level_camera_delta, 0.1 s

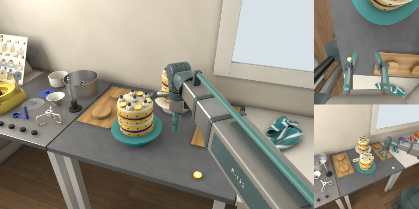R 70 593 739, 0 100 -1, 22 1 97, 45. Base. Camera 1523, -1 56 83, 100 1 0

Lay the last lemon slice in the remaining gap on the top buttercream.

R528540454500499500500 B500500500
